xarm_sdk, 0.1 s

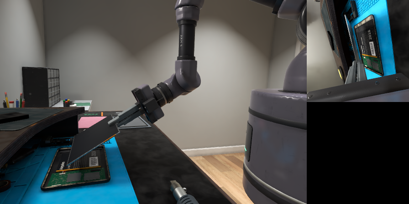R 510 162 871, 57 64 -51, -34 -38 -86, 1. Camera 132 582 1017, 50 -85 -14, -86 -51 3
arm.set_servo_cartesian([510.0, 161.9, 871.0, -120.4, 0.2, -41.7])
arm.set_gripper_position(11)

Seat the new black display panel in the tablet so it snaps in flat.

arm.set_servo_cartesian([519.8, 179.5, 854.1, -121.0, -0.1, -41.7])
arm.set_gripper_position(0)
